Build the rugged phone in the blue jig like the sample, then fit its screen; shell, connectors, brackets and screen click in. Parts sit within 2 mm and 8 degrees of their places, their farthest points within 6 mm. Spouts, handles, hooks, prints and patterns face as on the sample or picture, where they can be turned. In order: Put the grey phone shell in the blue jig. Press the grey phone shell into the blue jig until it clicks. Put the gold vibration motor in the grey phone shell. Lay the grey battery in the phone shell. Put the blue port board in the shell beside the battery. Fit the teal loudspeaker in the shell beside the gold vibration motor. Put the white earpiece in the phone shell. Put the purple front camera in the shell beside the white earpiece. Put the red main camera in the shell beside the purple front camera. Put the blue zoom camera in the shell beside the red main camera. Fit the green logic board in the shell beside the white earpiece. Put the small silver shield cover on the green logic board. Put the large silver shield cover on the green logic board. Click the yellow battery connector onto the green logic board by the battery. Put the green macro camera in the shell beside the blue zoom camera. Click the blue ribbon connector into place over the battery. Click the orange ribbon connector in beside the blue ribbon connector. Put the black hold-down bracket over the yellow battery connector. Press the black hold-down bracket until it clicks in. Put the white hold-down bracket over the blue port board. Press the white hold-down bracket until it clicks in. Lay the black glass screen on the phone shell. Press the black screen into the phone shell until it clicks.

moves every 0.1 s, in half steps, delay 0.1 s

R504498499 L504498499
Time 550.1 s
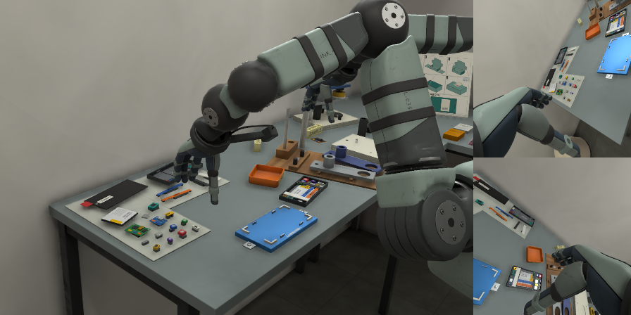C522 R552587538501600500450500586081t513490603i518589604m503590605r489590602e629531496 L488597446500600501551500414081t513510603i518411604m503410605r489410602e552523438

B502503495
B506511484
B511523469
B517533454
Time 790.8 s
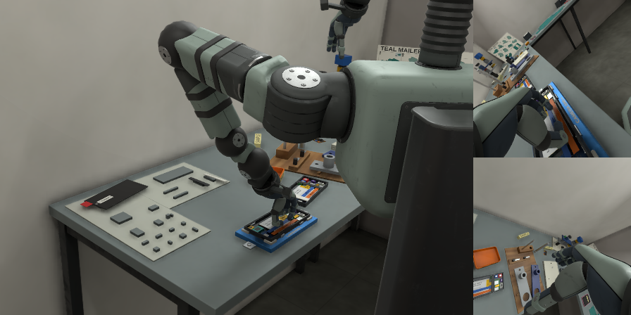C522 R565555568501600500491501600081t513490603i518589604m503590605r489590602e617499497 L535648507511599489439498421014t514480591i514442591m505463561r491466554e474542492

hold
L495488505t500499500i500501500e494490491
L485480516t501494498i501505498m500500499r500500499
L469482532500498502500t500499500i500501500m499500500r500501500
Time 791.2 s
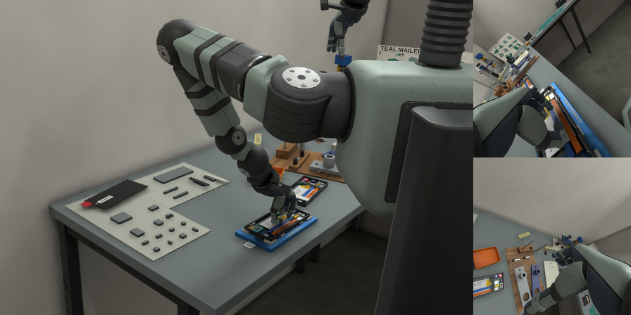C522 R565555568501600500491501600081t513490603i518589604m503590605r489590602e617499497 L534646508511599489438498421014t514479591i514442591m505463562r491466555e473541491

L453486551503496503500t500496499i500504499m500500499
L442490564503498503500t501491497i502509497m500500498r500500498
L437492569503498503500t500501500i500501500m500500501r500500501
L435492570505496505500i499496502m500500501
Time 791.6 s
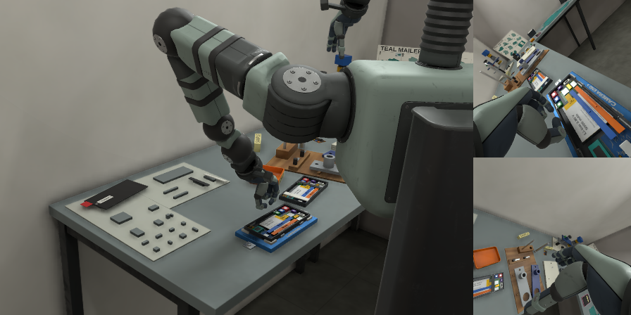C522 R565555568501600500491500600081t513490603i518589604m503590605r489590602e617499497 L523644521509599491440498420003t515472589i516450589m505463561r491466554e472536488

L435494570505496505500
L435496572503498505500
L435498570503498505500
L435500570505498505500
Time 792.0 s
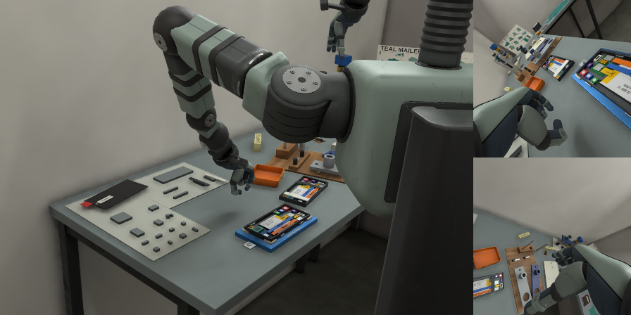C522 R565555568501600500491500600081t513490603i518589604m503590605r489590602e617499497 L508643537506600494442498419011t514477590i514444592m505463562r491467556e472535488

L435502570505498503500
L435504572503496503500
L437506571505496505500
L440508566505498505500
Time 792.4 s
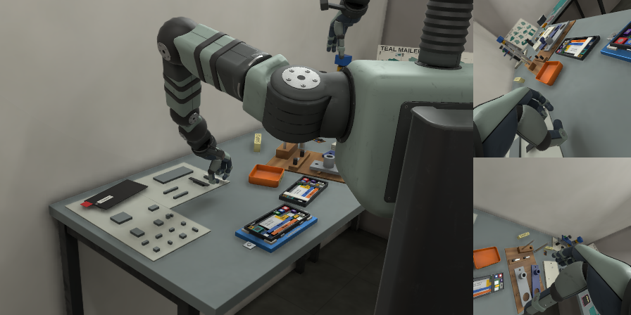C522 R564555568501600500491500600081t513490603i518589604m503590605r489590602e617499497 L493645554503600497443499418011t514477590i514444592m505463562r491467556e473540491

L445510559503498505500
L456518546503498503500
L469522532
L485522516502498501500
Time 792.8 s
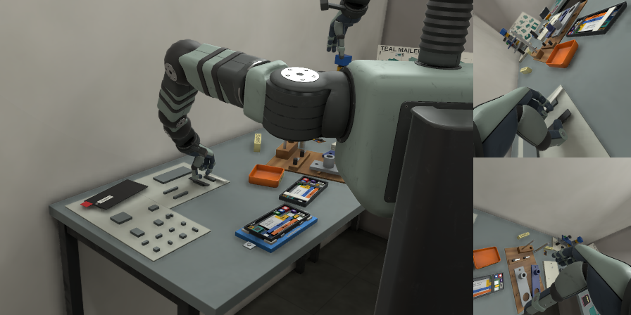C522 R565555568501600500491500600081t513490603i518589604m503590605r489590602e617499497 L481649566501600499444500417011t514477590i514444592m505463562r491467556e476551496

L497518503
L503508495
L503500495
L501498498
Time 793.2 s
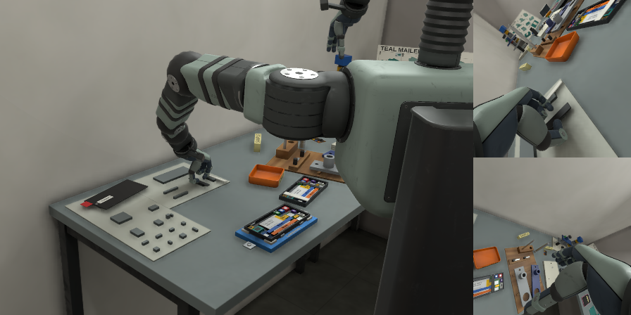C522 R565555568501600500491500600081t513490603i518589604m503590605r489590602e617499497 L480652568501600499445500417011t514477590i514444592m505463562r491467556e477557497

hold
Lt500499501i500502500
L504502499500502500500t500496500i501505500
L504506499i501505500
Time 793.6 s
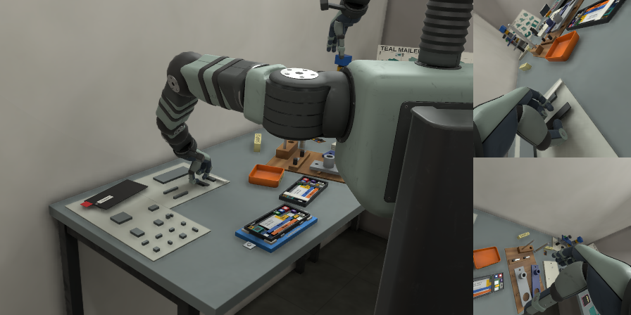C522 R565555568501600500491501600081t513490603i518589604m503590605r489590602e617499497 L480652568501600500445500417010t514477591i514445592m505463562r491467556e477558497

L503504497t500496500i501505500
Li500505500
Lt500498500i500505500
Lt500498500i500505500
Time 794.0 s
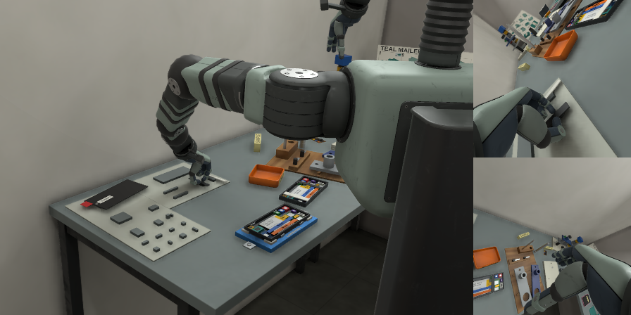C522 R565555568501600500491501600081t513490603i518589604m503590605r489590602e617499497 L480654568501600499444500417003t515473591i515451592m505463562r491467556e478559497

Lt500502499i500501499
Lt501499498i501503497m500500499r500500498
Lt501497498i501503497m500500497
Li500504499r500500497
Lt500496499m500500497
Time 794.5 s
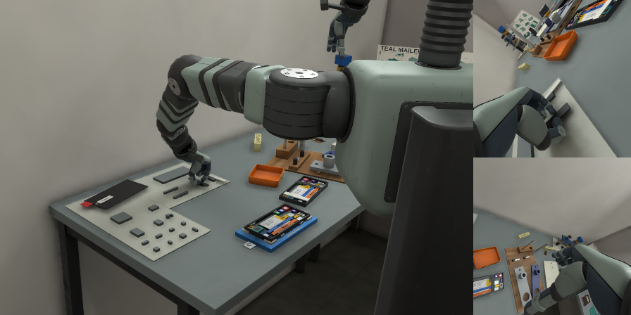C522 R565555568501600500491501600081t513490603i518589604m503590605r489590602e617499497 L480654568501600499444500417003t515474590i516453591m505463561r491466554e478559497

Li501504499m500500497r500500498
L501496498t500495498r500500498
L503480497m500500497r500500498
L509464494
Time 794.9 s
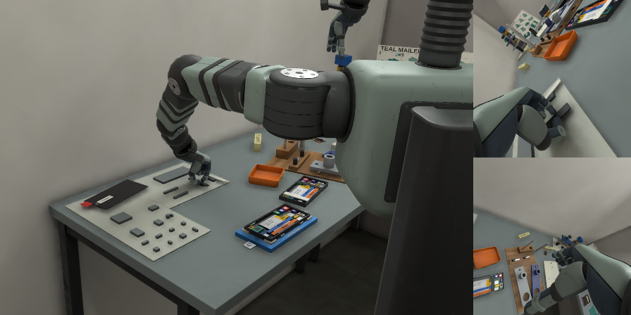C522 R565555568501600500491501600081t513490603i518589604m503590605r489590602e617499497 L480653568501600499444500417003t515473590i516453592m505463557r491466552e478559497

L533460475499502502500r500499498
L559462455497502505500e492426485
L576470440497502505500e494432485
L584478432497502505500e504442493
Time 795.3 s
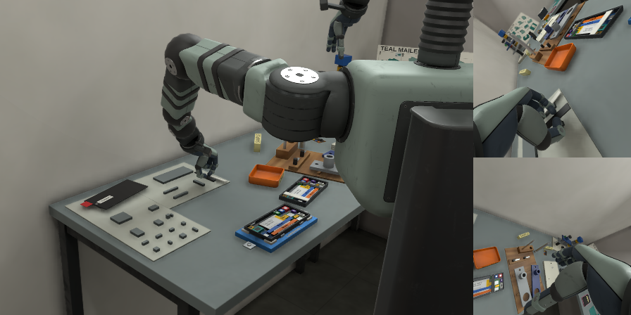C522 R564555568501600499491501600081t513490603i518589604m503590605r489590602e617499497 L486646563499600498443498418002t515473590i516453592m505463555r491466549e476546495

L586486429497502505500m500499499r500499499
L586490431497502505500
L586494431497502505500
L586496431497502505500
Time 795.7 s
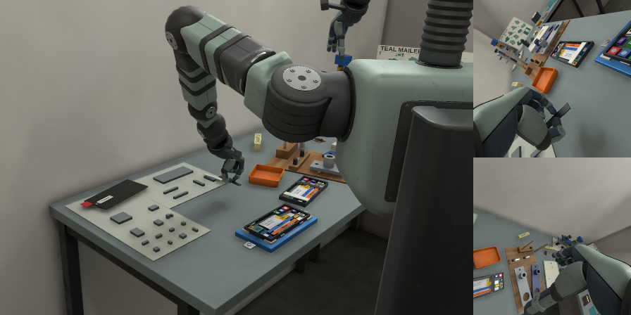C522 R565555568501600500491501600081t513490603i518589604m503590605r489590602e617499497 L504642548495600497443495418003t515473590i516453592m505463554r491465549e477534493

L588498431497504503500
L588500431495504503500
L585502434495502505500
L579504437497502505500
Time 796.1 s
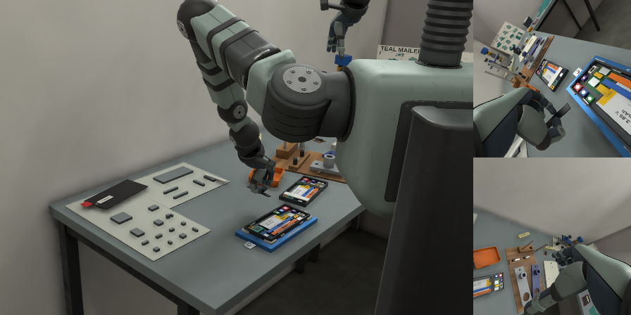C522 R565555568501600500491501600081t513490603i518589604m503590605r489590602e617499497 L523642532491599494441490420003t515473590i516453592m505462554r491465548e484530496

L567508446
L553512458499500502500
L531518474
L512520489
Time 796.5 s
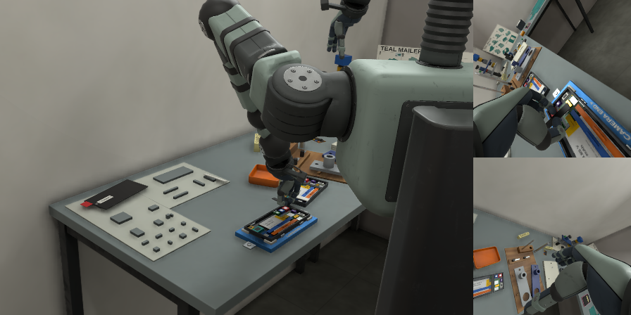C522 R565555568501600500491501600081t513490603i518589604m503590605r489590602e617499497 L537644520488599493441487420003t515473590i516453592m505462554r491465548e493530503

L503512497e495516503
hold
hold
hold
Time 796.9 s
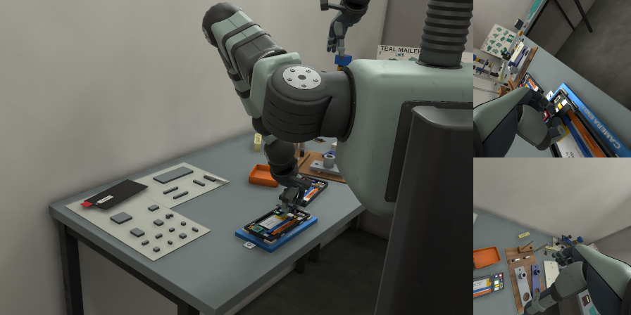C522 R565555568501600500491501600081t513490603i518589604m503590605r489590602e617499497 L539647519488599493441487420003t515473590i516453592m505462554r491465548e494534504

L500502498505496495500
L498506499510494489500
L497510497508496492500
L500508498503498497500
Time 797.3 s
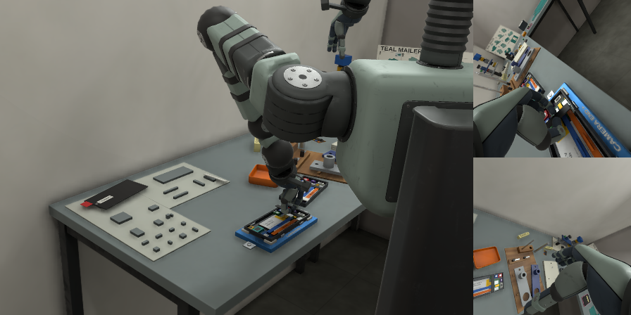C522 R565555568501600500491500600081t513490603i518589604m503590605r489590602e617499497 L539647519492600496443492419003t515473590i516453592m505462554r491465548e490536503

L501506498
L504504499
L504502499
L504500499
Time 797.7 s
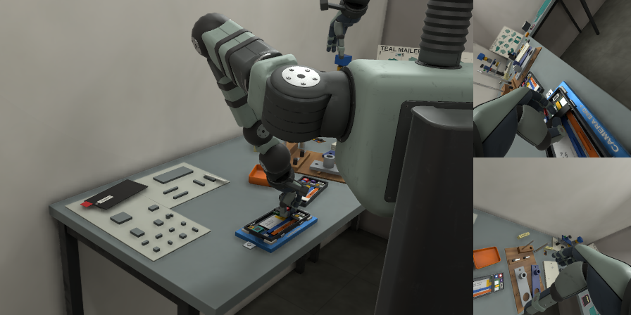C522 R565555568501600500491501600081t513490603i518589604m503590605r489590602e617499497 L538649519494600497443494418003t515473590i516453592m505462554r491465548e489539503

L501502498505500495500
L501502496510500489500
L499500496509500487500t501496498i500504497
L499502496510500489500
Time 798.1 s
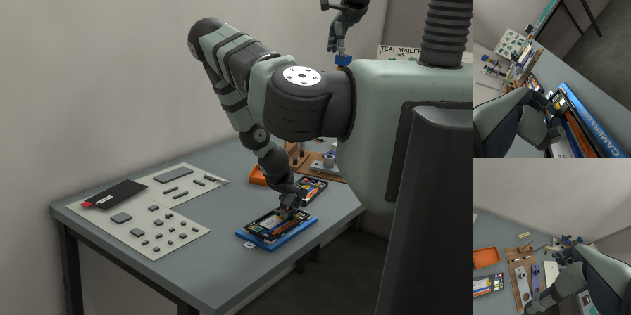C522 R565555568501600500491501600081t513490603i518589604m503590605r489590602e617499497 L539650519498600501443499418003t514474591i516453592m505462554r491465548e486542502

L500502498507500494500
hold
hold
hold
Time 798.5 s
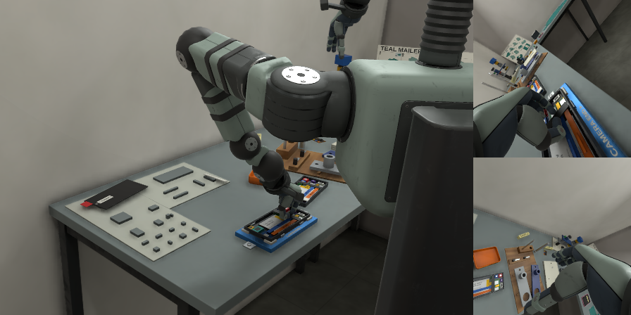C522 R565555568501600500491500600081t513490603i518589604m503590605r489590602e617499497 L539650519503600505443506418003t515474590i515453592m505462554r491465548e481546499

L500496498
L501496498500502502500
L503496497498506509500
L503496497496508516500
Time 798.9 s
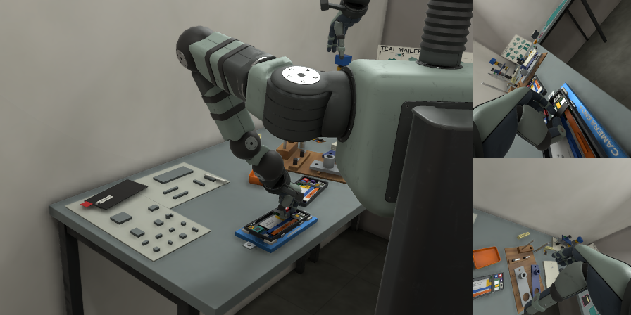C522 R565555568501600500491501600081t513490603i518589604m503590605r489590602e617499497 L538650519503600505443505418003t515474590i515453592m505462554r491465548e482545499

L504496499495510520500
L506496499495510520500
L506498499497506513500
hold
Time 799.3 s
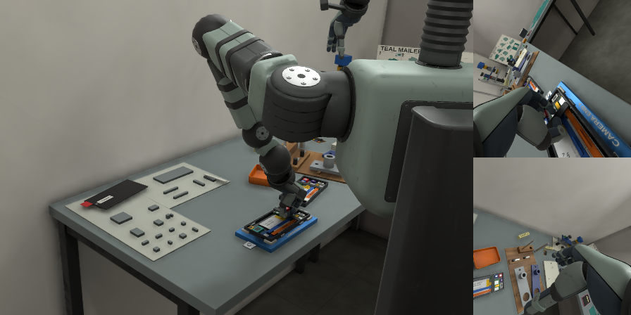C522 R565555568501600500491501600081t513490603i518589604m503590605r489590602e617499497 L538649519489599502437494423003t515474590i515453592m505462554r491465548e490539504

L503500497505502495500
L501502496510502489500
L500502494509500487500
L501500496510500489500
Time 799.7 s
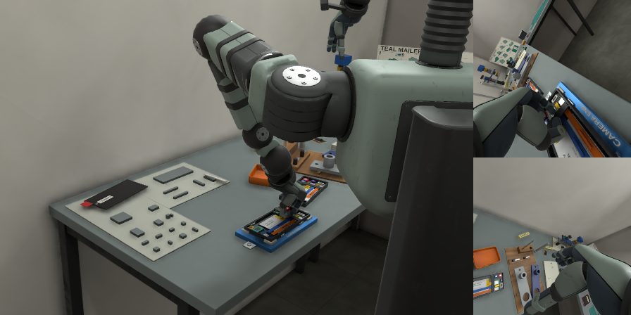C522 R565555568501600500491501600081t513490603i518589604m503590605r489590602e617499497 L538650519491600505436498423003t515474590i515453591m505462554r491465548e488541503

L501500498507500494500
hold
hold
hold
